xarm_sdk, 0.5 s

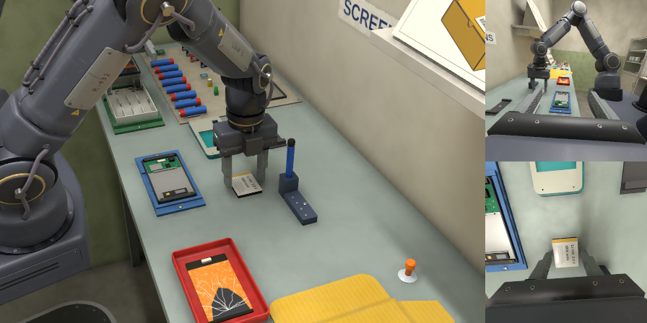R 451 -227 23, 0 0 -100, 98 -21 0, 58. L 371 100 164, -20 -98 0, -98 20 0, 94. Base. Camera -14 -908 640, 46 68 -58, 83 -55 1
right.set_servo_cartesian([451.1, -227.0, 23.0, 180.0, 0.3, 77.9])
right.set_gripper_position(446)
left.set_servo_cartesian([371.4, 100.2, 163.5, 41.5, -89.9, 36.7])
left.set_gripper_position(723)
base.move(0.0, 0.0, 0.0)

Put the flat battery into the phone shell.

right.set_servo_cartesian([451.2, -226.5, 16.2, 179.9, 0.3, 77.8])
right.set_gripper_position(392)
left.set_servo_cartesian([371.3, 100.2, 163.6, 49.8, -89.9, 28.4])
base.move(-0.1, -0.1, 0.0)
